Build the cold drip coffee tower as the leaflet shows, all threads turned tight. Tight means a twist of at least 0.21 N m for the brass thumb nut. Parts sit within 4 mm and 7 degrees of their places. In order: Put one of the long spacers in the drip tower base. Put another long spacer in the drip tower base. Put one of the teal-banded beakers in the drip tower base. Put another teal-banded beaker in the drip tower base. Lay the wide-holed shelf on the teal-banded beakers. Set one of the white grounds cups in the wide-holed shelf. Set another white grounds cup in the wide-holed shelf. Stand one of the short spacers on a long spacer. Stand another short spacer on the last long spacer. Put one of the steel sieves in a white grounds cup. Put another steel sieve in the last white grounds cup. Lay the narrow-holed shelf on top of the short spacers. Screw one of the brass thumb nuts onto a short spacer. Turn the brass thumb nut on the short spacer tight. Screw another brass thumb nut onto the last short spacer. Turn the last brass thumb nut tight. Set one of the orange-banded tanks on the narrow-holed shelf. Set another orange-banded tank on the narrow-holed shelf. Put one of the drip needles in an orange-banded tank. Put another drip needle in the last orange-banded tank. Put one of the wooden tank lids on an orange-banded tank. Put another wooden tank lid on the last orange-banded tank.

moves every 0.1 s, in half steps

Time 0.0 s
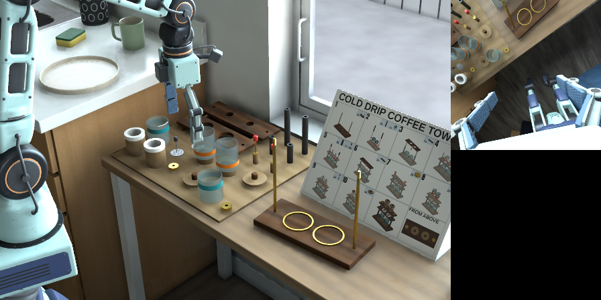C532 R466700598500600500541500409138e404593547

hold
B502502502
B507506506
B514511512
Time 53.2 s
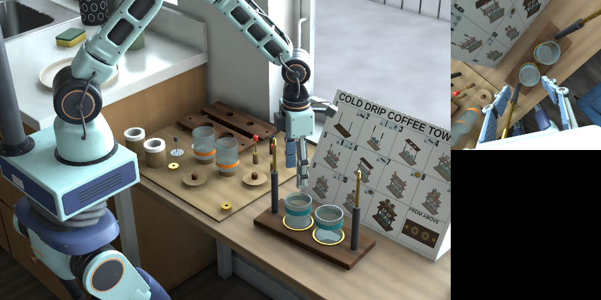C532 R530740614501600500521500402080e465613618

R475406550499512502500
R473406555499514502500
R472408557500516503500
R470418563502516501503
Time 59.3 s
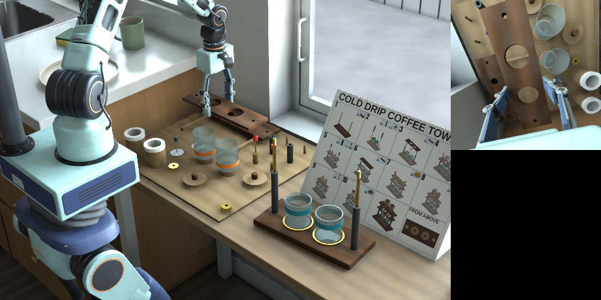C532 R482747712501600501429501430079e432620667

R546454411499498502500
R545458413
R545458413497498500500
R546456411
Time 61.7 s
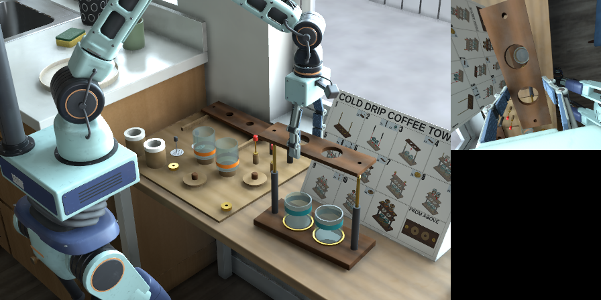C532 R535719607500600500435500424079e458609622

R500504500
hold
hold
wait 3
R500502500
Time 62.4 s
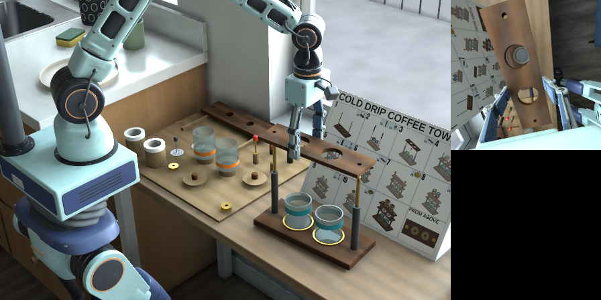C532 R535719607500600500435500424079e459609622

R500506500
R500510500
R500510500
R500510500
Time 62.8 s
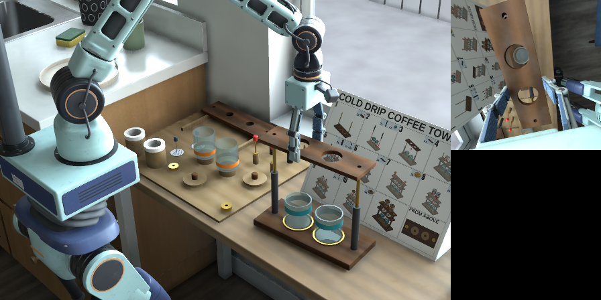C532 R535721607500600500435500424079e459610622

R501510498
R501506498
hold
hold
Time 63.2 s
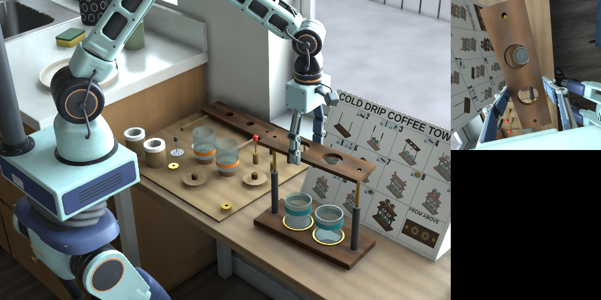C532 R536723607500600500435500424079e460610622

R500518500
R500540500
R500554500
R500560500
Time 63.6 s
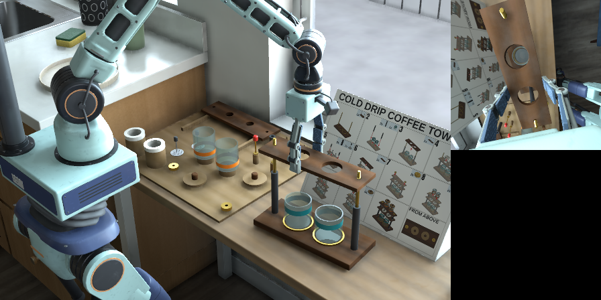C532 R536730607500600500435500424079e463613622

R500562500
R500560500
R498548499
R500536500
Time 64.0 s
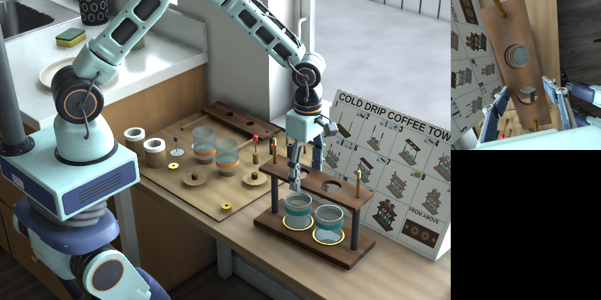C532 R536743607500600500435500424079e469618623

R499522502
R500510500
hold
R500502500
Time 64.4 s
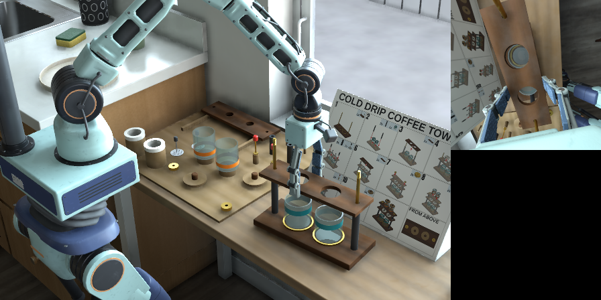C532 R536746607500600500435500424079e470620623

hold
hold
R498504499500500500513
hold
hold
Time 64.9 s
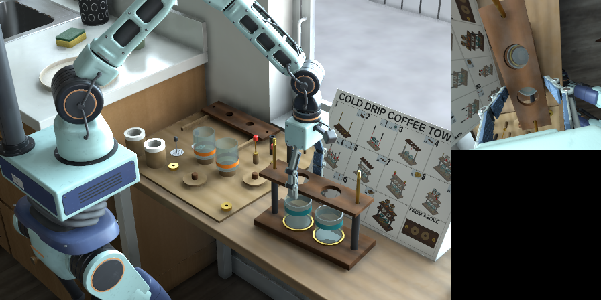C532 R535747607500600500435500424092e470620623

hold
hold
hold
R500476500
R496456505
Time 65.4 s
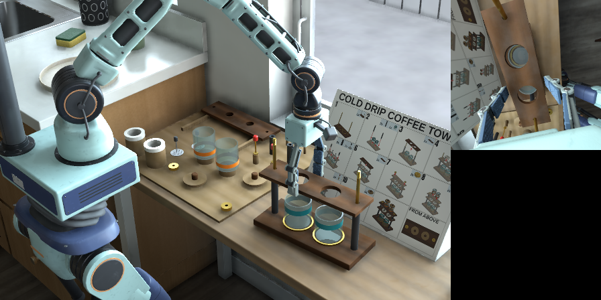C532 R535743607500600500435500424092e469619623

R470452524500492500500
R443460549500484500497
R426476563500480500500
R417496567499478502500
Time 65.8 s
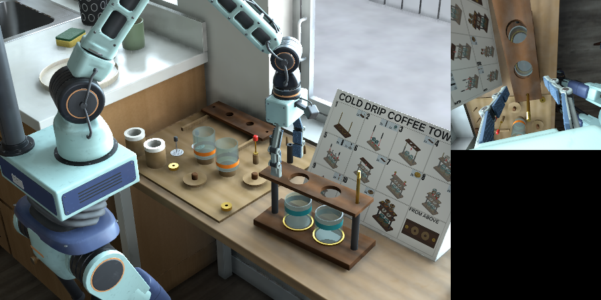C532 R522736618501600500445501417089e458610625

R415506570499478502500
R415508570499478502500
R416508569502478501500
R416510569502478501500
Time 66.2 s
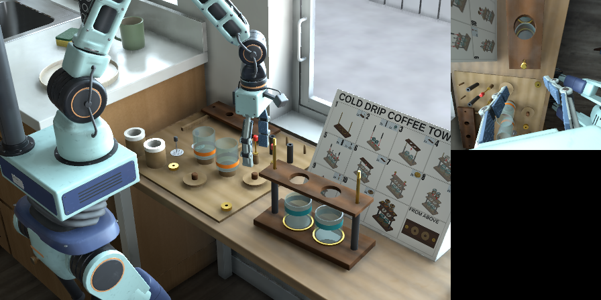C532 R504738633501600500460501409089e446603628

R416512568499478502497
R416514569499476502500
R415516570500476503500
R417516567502478501500
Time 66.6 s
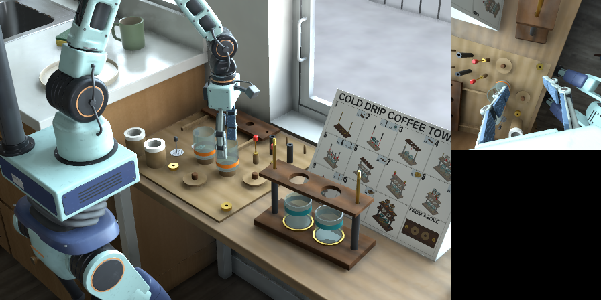C532 R485741648500600499476500403086e437600632

R416516568502478501500
R416516569502478501497
R415516570502478501500
R416516569500478500500
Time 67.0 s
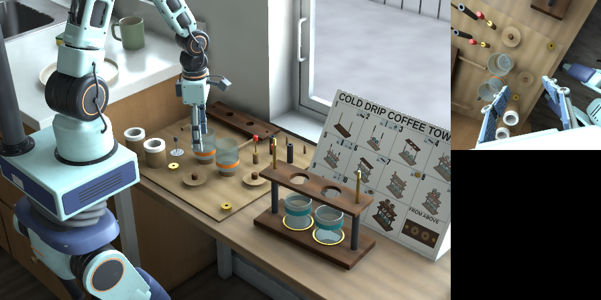C532 R467745664501600500493500400083e430600637

R417516567499478502500
R417516567500478503500
R416516569502478501500
R417516567502478501497
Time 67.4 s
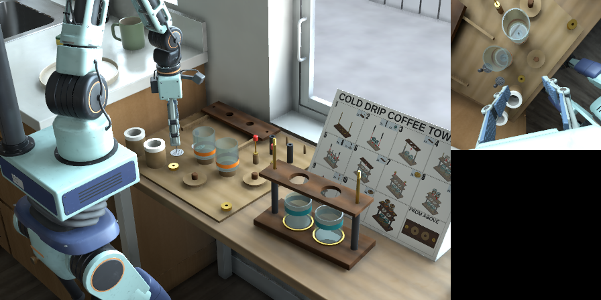C532 R449749678501600499510499401083e423601645

R422520565502478501500
R429524559502480501500
R448524542502486501500
R467522528502492501500
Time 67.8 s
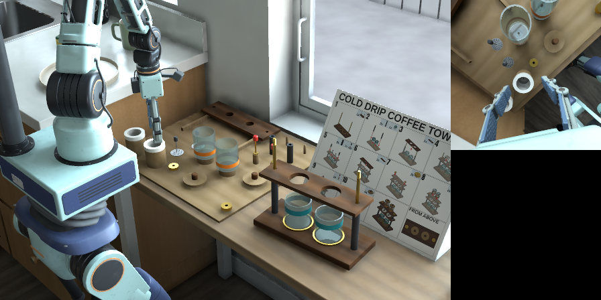C532 R435754690501600499523499403080e417605653

R484516513502496501500
R495512506
R499508502
R500506500
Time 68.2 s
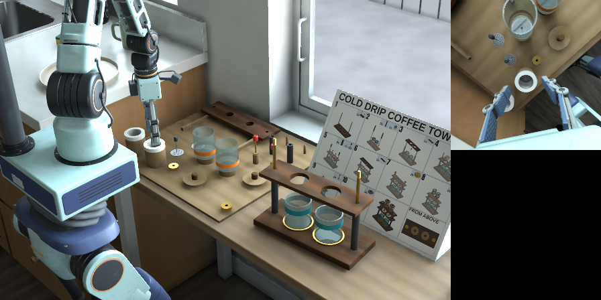C532 R434756691500600500524500403080e417607656

hold
hold
hold
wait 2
R500516500
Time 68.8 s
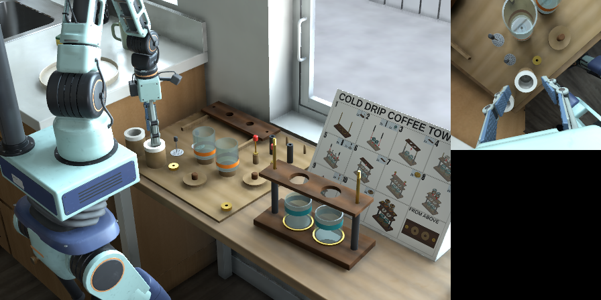C532 R434757691500600500524500403080e417607656

R500530500
R500532500
R500524500
R500516500
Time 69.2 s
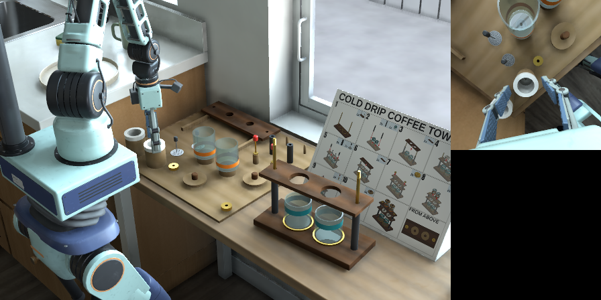C532 R434763691500600500524500403080e419611661

R500508500
R500504500
hold
hold
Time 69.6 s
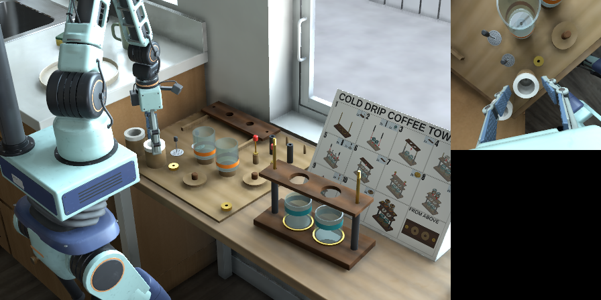C532 R434764691500600500524500403080e420612662

R500500500500498500470
hold
hold
hold
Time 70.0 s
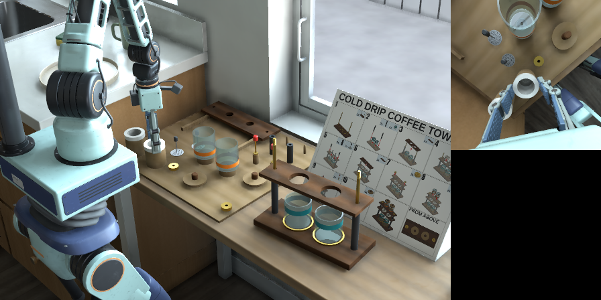C532 R434764691500600500525500403061e420612662

hold
hold
hold
hold
R500480500
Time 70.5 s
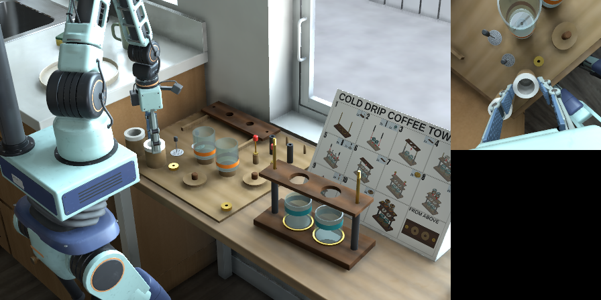C532 R434763691500600500525500403061e420612662

R500458500
R501442498
R501438498
R504436498
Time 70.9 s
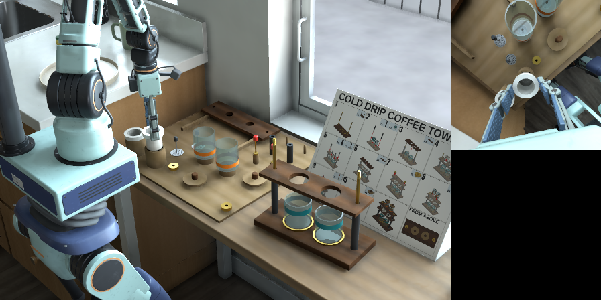C532 R434751691500600500525500403061e416605653

R514436496
R540442492
R568448486500498500500
R587458478499496502500
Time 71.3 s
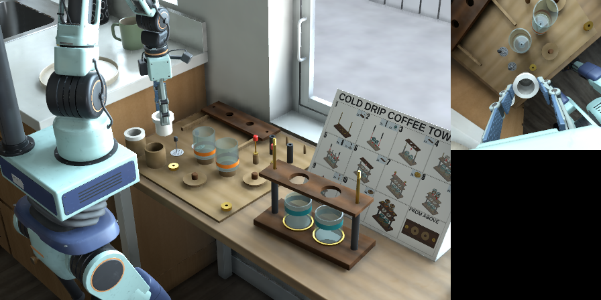C532 R445738688500600500526500403061e417599642

R596466470500496500500
R600470468500496500500
R601472464
R600476460498496499500
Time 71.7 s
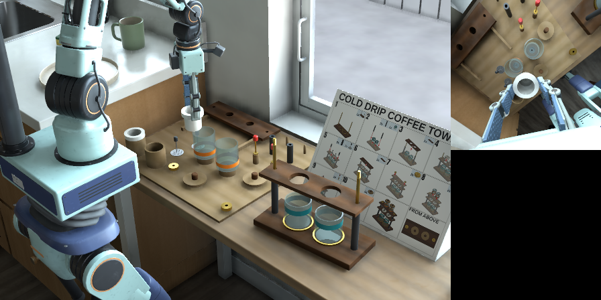C532 R467732680499600500528500404061e424598637

R597476453500496497500
R596476449501496498500
R592476446500496500500
R592476443498496499500
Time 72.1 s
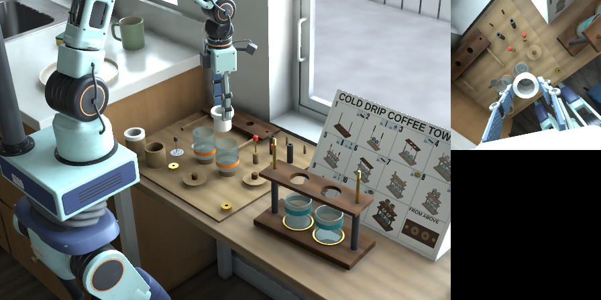C532 R488727669499600500532501405061e431599634

R591474442500496497500
R589474438500496497500
R586476436498496499500
R582476430500496500500
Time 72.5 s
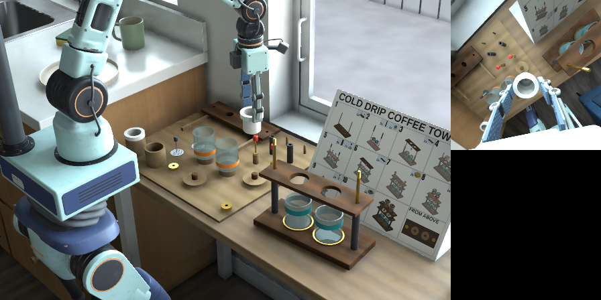C532 R507721655499600500535500406061e438600631

R579476428500496500500
R576476422498496499500
R574476421498496499500
R573480420501496498500e537516486
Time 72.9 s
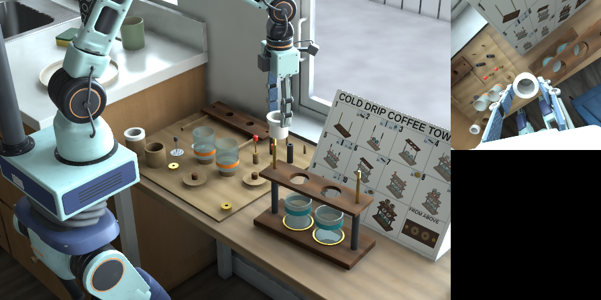C532 R523716638499600500538501407061e447603627

R572484417501496498500
R565498411498496499500
R558508406498496499500
R552514404500496497500
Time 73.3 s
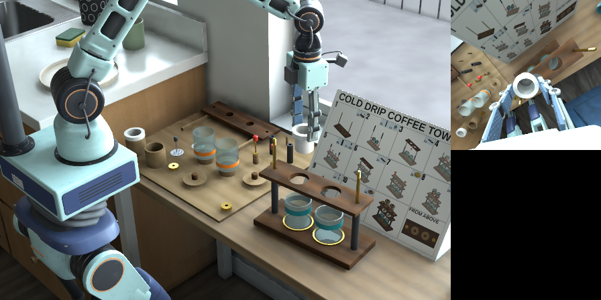C532 R537716618499600500541501409061e457608622

R551516405500496497500
R549522408
R544526417498498499500
R532528438498498499500
